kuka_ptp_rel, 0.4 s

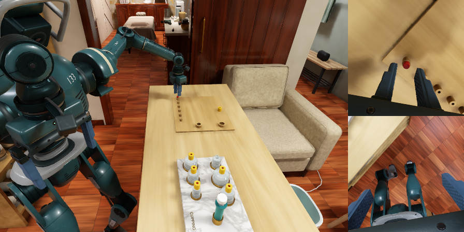R joints 124 42 -88 114 -57 101 -104, 341 -142 331, 0 0 -100, 0 -100 0, 110. L joints 62 116 -91 86 104 -66 30, 166 681 58, -1 0 -100, 89 -46 -1, 29. Torso joints 419. Base. Camera 667 -290 637, -39 72 -57, 88 48 0

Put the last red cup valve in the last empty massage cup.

L: PTP_REL {A1 0.01, A2 -1.32, A3 -1.73, A4 -1.19, A5 0.31, A6 1.70, A7 -0.33}
